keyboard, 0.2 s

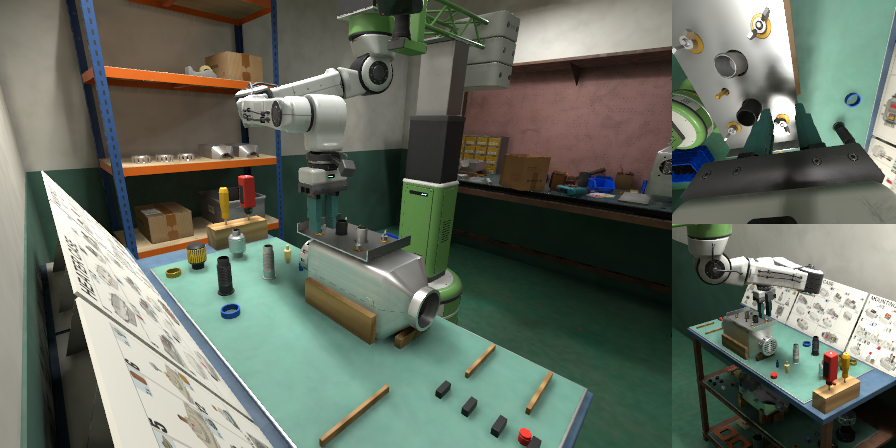R -24 212 664, 0 100 0, -74 0 -68, 32. Base. Camera 407, 1 30 95, 100 -2 0

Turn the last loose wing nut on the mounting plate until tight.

> a19 s18 x1
